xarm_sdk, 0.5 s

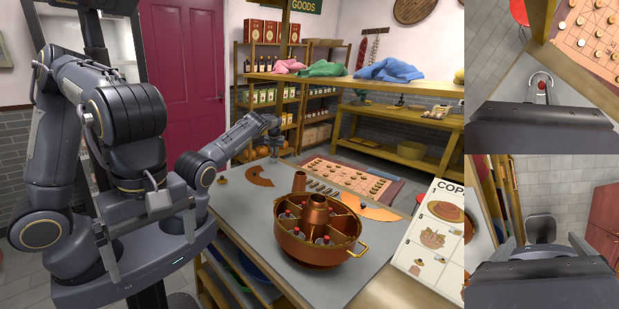R 374 -39 1173, 0 0 -100, 0 -100 0, 110. L -182 857 924, -15 26 -95, 86 51 0, 15. Base. Camera 664 -105 1458, -73 56 -40, 61 79 -1
right.set_servo_cartesian([374.1, -38.9, 1172.7, 179.9, 0.0, 0.0])
right.set_gripper_position(850)
left.set_servo_cartesian([-181.6, 857.0, 924.2, 180.0, -17.7, 120.5])
left.set_gripper_position(114)
base.move(0.0, 0.0, 0.0)

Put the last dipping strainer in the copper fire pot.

right.set_servo_cartesian([374.1, -39.0, 1172.7, 180.0, 0.0, 0.0])
left.set_servo_cartesian([-133.8, 802.8, 982.8, 179.9, -17.8, 124.0])
left.set_gripper_position(52)
